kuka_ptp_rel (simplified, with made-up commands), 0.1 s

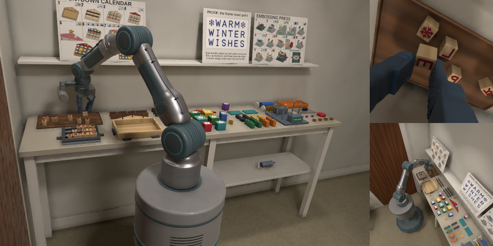R joints -42 35 88 -12 39 28, 561 430 66, 32 11 -94, -37 93 -2, 23. Torso joints 39. Base. Camera -867 212 609, 90 -21 -38, -19 -98 9

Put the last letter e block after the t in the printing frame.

PTP_REL {A1 -0.48, A2 -1.44, A3 1.95, A4 4.11, A5 0.19, A6 -10.43}
GRIP(19.0)
